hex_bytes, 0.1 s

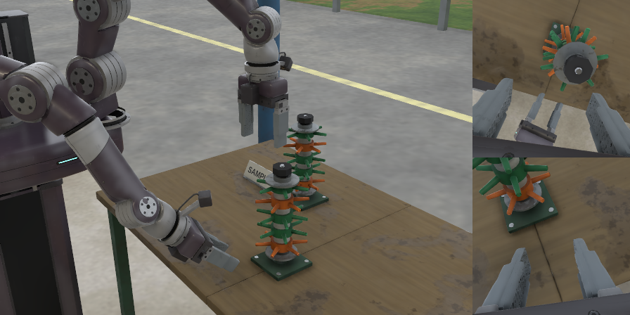R -38 645 965, 69 66 28, 37 1 -93, 50. L 46 425 1076, 1 100 0, 69 -1 -73, 84. Base. Camera 731, -1 40 91, 100 2 0

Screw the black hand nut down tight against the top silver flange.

80080080080080080077C8146EC7D87F6806796000800800800
